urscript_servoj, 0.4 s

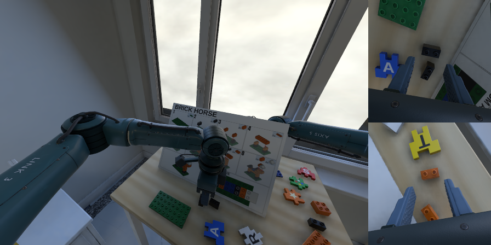R joints 97 51 -107 83 -74 50 -19, 597 -248 51, 35 36 -86, 71 -70 0, 46. L joints 93 6 -94 99 93 -86 -14, 365 -57 58, 0 0 -100, 96 -29 0, 46. Torso joints 233. Base. Camera 120 4 448, 88 4 -48, 4 -100 0
servoj([1.6859, 0.8851, -1.8659, 1.4413, -1.2994, 0.8699, -0.3316]) # right
rq_move(147) # right
servoj([1.6314, 0.1055, -1.6374, 1.7277, 1.6233, -1.5056, -0.2497]) # left
rq_move(147) # left
set_torso([0.233])
set_base([0.000, 0.000, 0.0000])

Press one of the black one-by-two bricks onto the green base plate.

servoj([1.6426, 0.8045, -1.8657, 1.3586, -1.3073, 0.8396, -0.3256]) # right
servoj([1.5888, 0.1370, -1.6754, 1.7481, 1.5720, -1.4714, -0.2580]) # left
